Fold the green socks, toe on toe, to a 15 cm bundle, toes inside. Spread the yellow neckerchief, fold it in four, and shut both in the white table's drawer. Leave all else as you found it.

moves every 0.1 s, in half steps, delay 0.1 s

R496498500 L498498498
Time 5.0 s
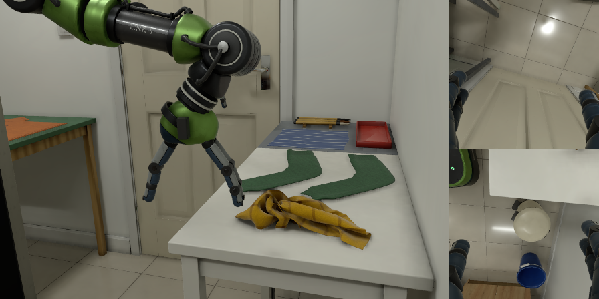C516 R490558401500600500599500486126t500425646i512574647m488574647e430473425 L485558635500600500401500514126t500575645i512426647m488426647e432480588

B502501499
B509502496
B518504492
B528506488
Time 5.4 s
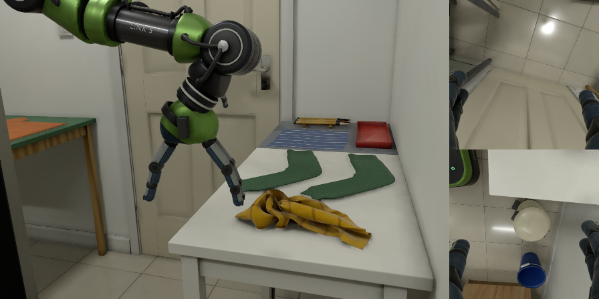C516 R490557401500600500599500485126t500425646i512574647m488574647e431473425 L487557635500600500401500515126t500575645i512426647m488426647e433480588

B536509485
B543510482
B548511479
B551511477
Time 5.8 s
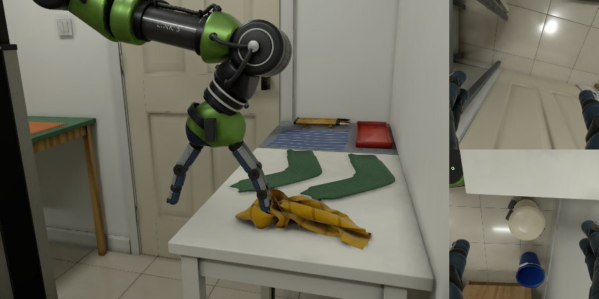C516 R502558396500600500598500481126t500425646i512574647m488574647e442472423 L510558630500600500402500519126t500575645i512426647m488426647e451479586

B553512477
B553512477
B552512477
B549511478
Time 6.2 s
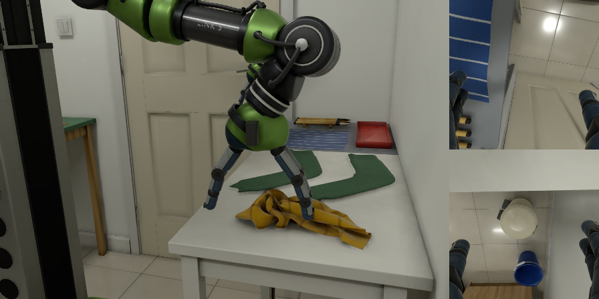C516 R517558388500600500597500474126t500425646i512574647m488574647e458473419 L540558621500600500403500526126t500575645i512426647m488426647e478480581

B544510481
B537508484
B530507487
B521505491
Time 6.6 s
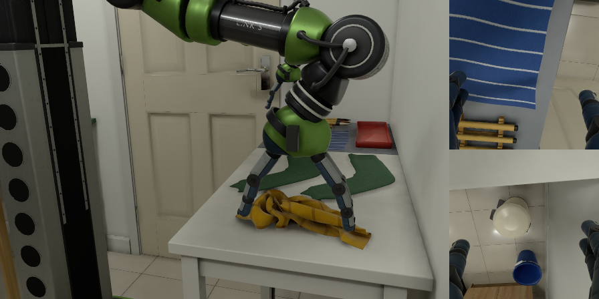C516 R528558381499600500595500469126t500425646i512574647m488574647e471473415 L564558612500600500405500531126t500575645i512426647m488426647e500480575

L492494499 B511503495
hold
hold
hold
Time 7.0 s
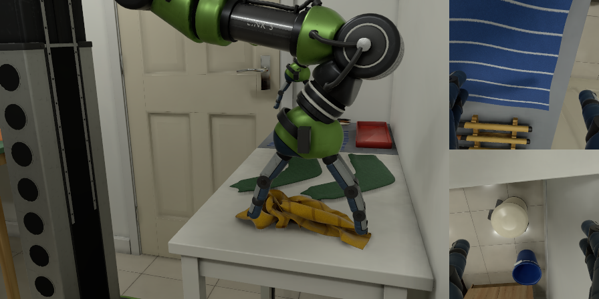C516 R531558379500600500595500468126t500425646i512574647m488574647e475473413 L569558610500600500405500532126t500575645i512426647m488426647e507480573

hold
hold
hold
hold
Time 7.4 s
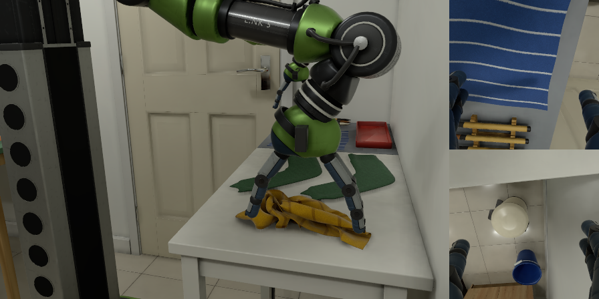C516 R530558379500600500595500468126t500425646i512574647m488574647e476472413 L569558610500600500405500532126t500575645i512426647m488426647e507480573

hold
hold
hold
hold
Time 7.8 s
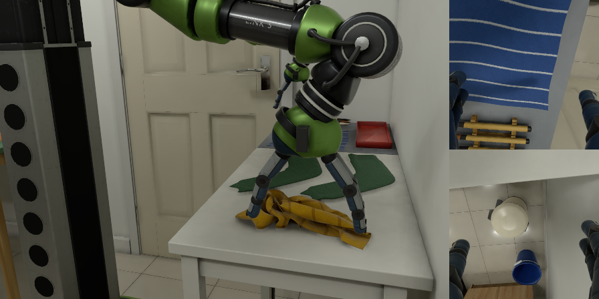C516 R530558379500600500595500468126t500425646i512574647m488574647e476473413 L569558610500600500405500532126t500575645i512426647m488426647e507480573

hold
hold
R525494501482516493500t500508500i500492500m500492500 L530492486506486487500t500491500i500509500m500509500
R551488502464532484500t500512500i500488500m500488500 L562486472509472474500t500488500i500512500m500512500
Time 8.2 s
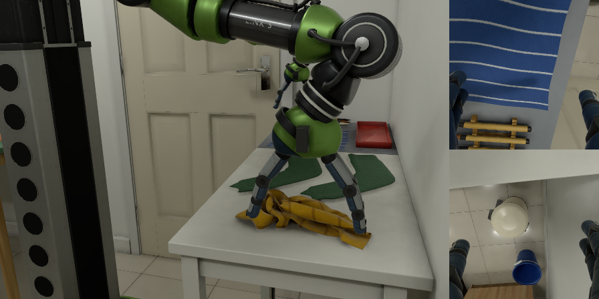C516 R531558379500600500595500468126t500425646i512574647m488574647e476473413 L569558610500600500405500532126t500575645i512426647m488426647e507480573

R571482509453548476500t500511500i500489500m500489500 L585480455512458465500t500488500i500511500m500511500
R576476514452554473500t500510499i500490499m500490499 L588476449509452464500t500489499i500511499m500511499
R574472523456558472500t500511500i500489500m500489500 L581474444506450466500t500489500i500511500m500511500
R569468530459560469500t500511500i500489500m500489500 L576470441504448469500t500489500i500511500m500511500
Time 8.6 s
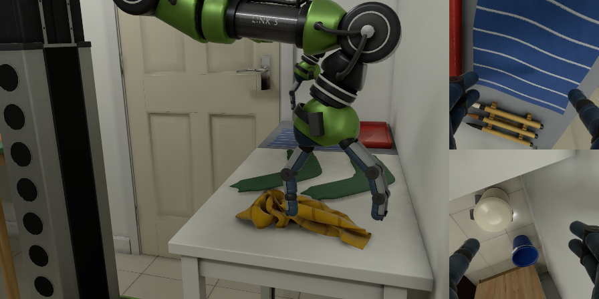C516 R542555380508596474582479447103t500439646i512559647m488559647e476475419 L582555603517598508402516510101t500560646i512441647m488441647e509479570

R560462537465564468500t500512500i500488500m500488500 L570468440501448471500t500488500i500512500m500512500
R553460545469566467500t500511500i500489500m500489500 L565466437499446474500t500488500i500512500m500512500
R547458554475566466500t500511500i500489500m500489500 L559464434495446476500t500489500i500512500m500512500
R540460562481568465500t500512500i500488500m500488500 L556464430494444477500t500488500i500512500m500512500
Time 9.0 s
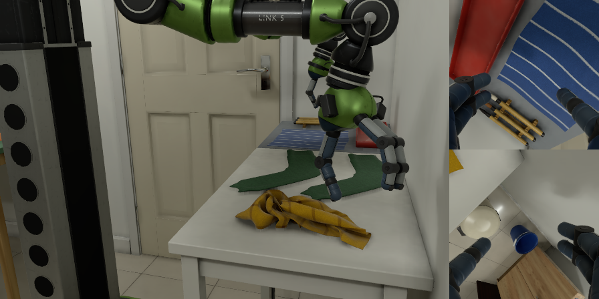C516 R553549385510587451554454429075t500453646i512546647m488546647e475478426 L595550594529594516407532481073t500546646i512455647m488455647e512478567

R534460571487568464500t500512500i500488500m500488500 L551462427492444479500t500488500i500512500m500512500
R529460578493570463500t500512500i500488500m500488500 L545464424489444484500t500488500i500512500m500512500
R523462589499570464500i500493500m500493500 L536462420488444488500t500498500i500502500m500502500
R517464599505570464500t500507498i500494499m500494499 L529462417484444491500t500489497i500508498m500508498
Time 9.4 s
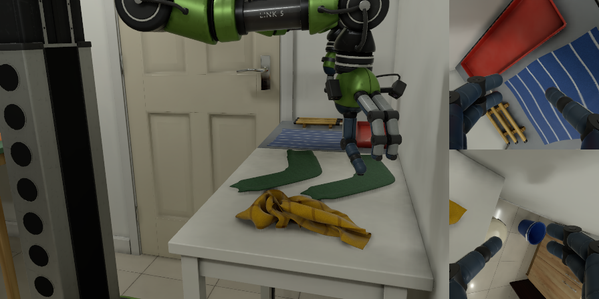C516 R559543397506581441513441420048t500467646i512532647m488532647e473481433 L604545582533592522422539452047t500532646i512468647m488468647e514477563

R513466610512570467500t500503500i500497500m500497500 L522462410482444493500t500495500i500505500m500505500
R508468617518570468500t500507499i500495499m500495499 L515462408479444498500t500490498i500508499m500508499
R505468623525568469500t500515496i500488497m500488497 L510462402478446502500t500500501i500501501m500501501
R500470630531568470500t500503500i500497500m500497500 L505462399474446505500t500494499i500505499m500505499
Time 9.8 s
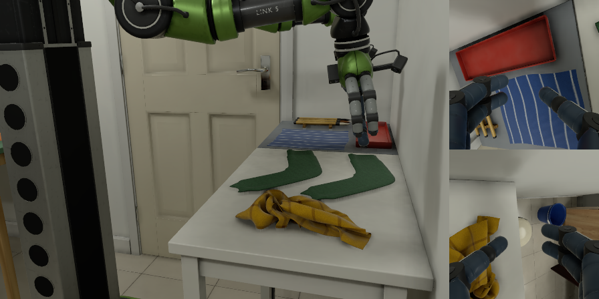C516 R562537415499584446469448420037t500473645i512527646m488527646e471484440 L608539567528593523443536426033t500525644i512474646m488474646e516476558

R500468636536566473500t500497501i500501501m500501501 L500460396475448509500t500503501i500499500m500499500
R497466643540564476500 L494458393474450511500
R496464647545560477500 L489456390472452515500i500498501m500498501
R494460652549558480500i500501500m500501500 L484456387471454520500
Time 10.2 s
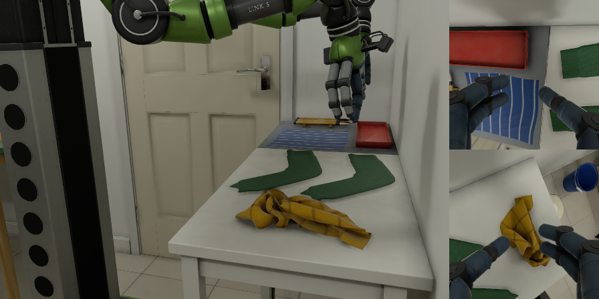C516 R562532438495593465435471430034t500474645i512526647m488526647e467486445 L608533550517597517466522408034t500526645i512475646m488475646e517475554

R492456652553554482500 L480454386472456522500
R489456647552550486500 L477454392472460522500
R492466605539534491500 L481466422479472516500
hold
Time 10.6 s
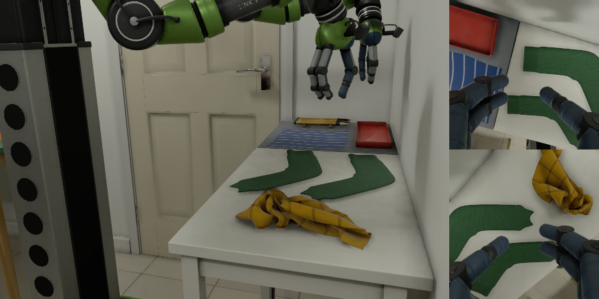C516 R561526464499600494414496449036t500473645i512526647m488526647e463489450 L605526532503600503488504401036t500527645i512474647m488474647e519474550

hold
R496498503
L498498498
hold
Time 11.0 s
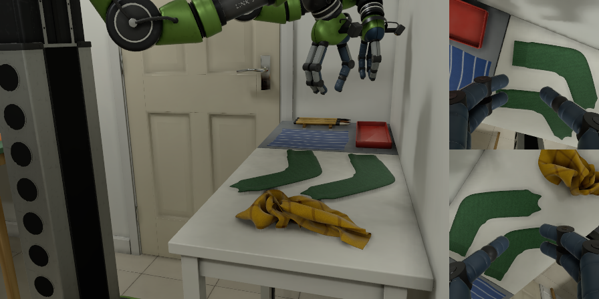C516 R561524469500600500412499453036t500473645i512526647m488526647e462489451 L604524529500600500492500400036t500527645i512474647m488474647e519474549

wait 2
R495496497 L494496499
L493496497
hold
R496498499
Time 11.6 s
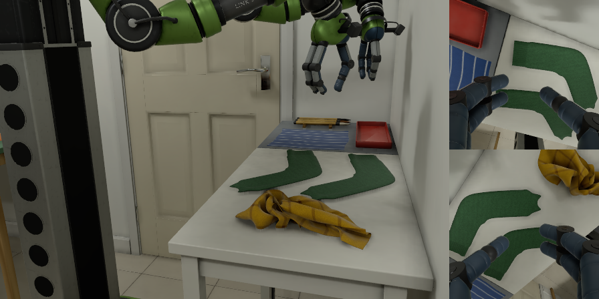C516 R561524468500600500412499453036t500473645i512526647m488526647e462489451 L604524529500600500492500400036t500527645i512474647m488474647e519474549

hold
hold
R496500499 L496500499
R498508498e502508500 L496506501e504506499
R498522498e502522500 L496520499e504518499
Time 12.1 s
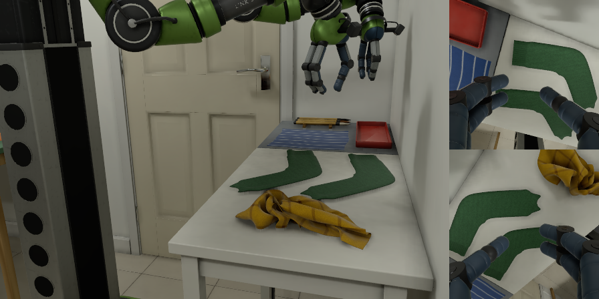C516 R560524468500600500412499453036t500473645i512526647m488526647e461490451 L604524528500600500492500400036t500527645i512474647m488474647e518474549

R498538498e502538500 L496536499e506534499
R498552498e502548500 L498550498e504544499
R498564498e500554498 L498564498e504550499
R498562498e500554500 L498562498e504550499
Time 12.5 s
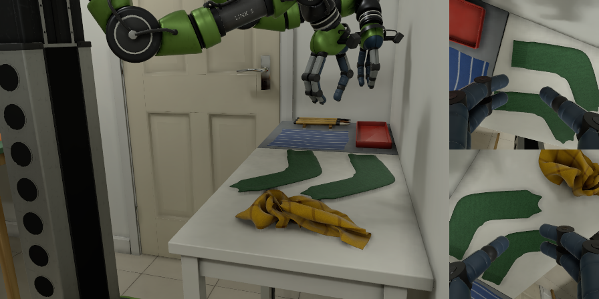C516 R561531468500600500412500453036t500473645i512526647m488526647e461495451 L604531528500600500492500400036t500527645i512474647m488474647e518479549

R496558499e500554500 L498558498e504550499
R496552499e502554500 L498552498e504550499
R496552499e502554500 L496552499e504550499
R498552498e502552500 L496552499e504550499
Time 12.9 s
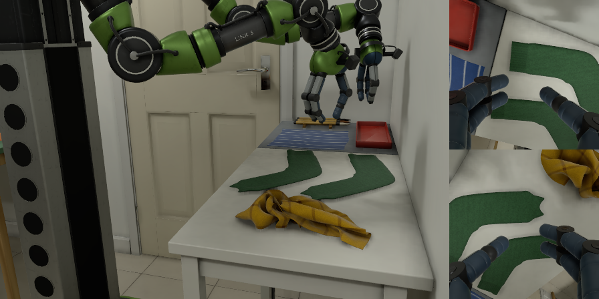C516 R560541468500600500412499453036t500473645i512526647m488526647e461504451 L604541528500600500492500400036t500527645i512474647m488474647e518488549

R498550498e504552499 L496548499e504548499
R498550498e504552499 L498548500e504548499
R498550498e504552499 L498548500e506550499
R498552498e504554499 L498550500e506550499
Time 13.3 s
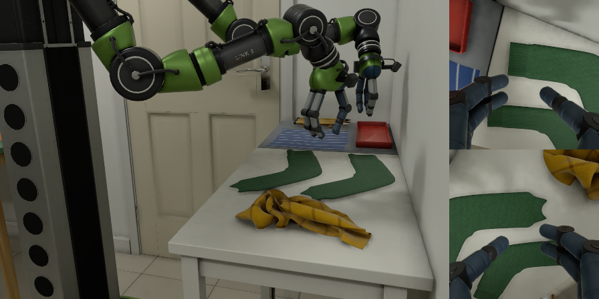C516 R560550468500600500412499453036t500473645i512526647m488526647e461512451 L604550528500600500492500400036t500527645i512474647m488474647e518497549

R498554498e502554500 L498554498e504552499
R498552498e502554500 L498552498e504552499
R498552500e502554500 L498550498e504552499
R498544500e504554499 L496544499e504552499
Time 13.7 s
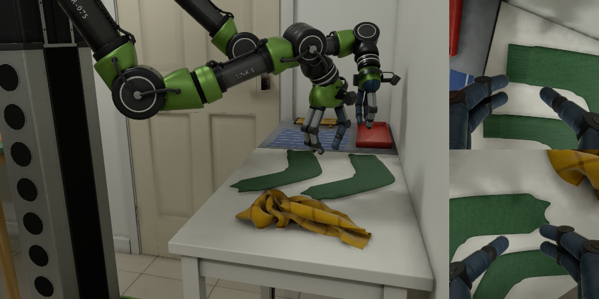C516 R560559468500600500412499453036t500473645i512526647m488526647e461522451 L604559528500600500492500400036t500527645i512474647m488474647e518506549

R498532500e506544499 L496532499e504542499
R498516498
R498506498 L498504498
hold
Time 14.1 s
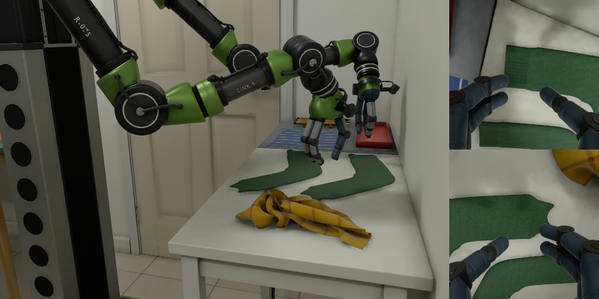C516 R560564468500600500412499453036t500473645i512526647m488526647e461529451 L604564528500600500492500400036t500527645i512474647m488474647e518514549

hold
R497536494 L497536496500508500500
R496570491502500498500 L497570494502514500500
R494590489 L497588494502516500500
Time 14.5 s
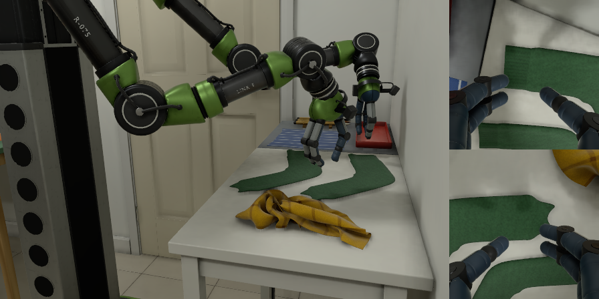C516 R560566468500600500412499453036t500473645i512526647m488526647e461529451 L604566528500600500490500400036t500527645i512474647m488474647e519514549

R494582491 L497580494
R495568495 L495564497
R497554496 L496554499
R498536498 L496536501
